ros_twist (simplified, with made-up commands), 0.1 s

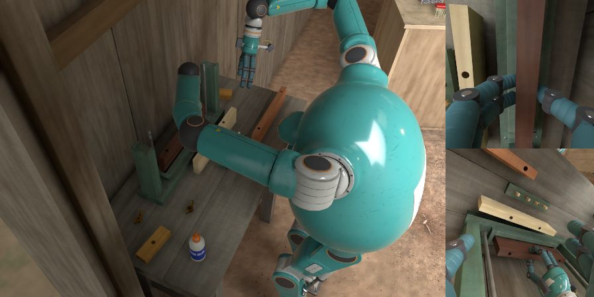R 407 -228 248, 1 40 -92, -51 79 34, 110, tips 0 -64 146, 12 63 147, -12 63 147. L 533 -45 118, 6 5 -100, 100 -3 5, 15, tips 0 24 145, 12 -9 147, -12 -8 146. Base. Camera -11 824 1162, 28 -60 -75, -91 -42 0

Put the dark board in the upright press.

right_twist: {linear: {x: 0.000, y: 0.000, z: 0.000}, angular: {x: 0.00, y: 0.00, z: 0.00}}
right_gripper: {position: 0.110}
right_thumb: {thumb_x: 0.000, thumb_y: 0.000, thumb_z: 0.000}
right_index: {index_x: 0.000, index_y: 0.000, index_z: 0.000}
right_middle: {middle_x: 0.000, middle_y: 0.000, middle_z: 0.000}
left_twist: {linear: {x: 0.007, y: -0.013, z: -0.012}, angular: {x: -0.05, y: 0.26, z: 0.04}}
left_gripper: {position: 0.000}
left_thumb: {thumb_x: 0.000, thumb_y: 0.000, thumb_z: 0.000}
left_index: {index_x: 0.000, index_y: 0.000, index_z: 0.000}
left_middle: {middle_x: 0.000, middle_y: 0.000, middle_z: 0.000}
cmd_vel: {linear: {x: 0.000, y: 0.000}, angular: {z: 0.00}}
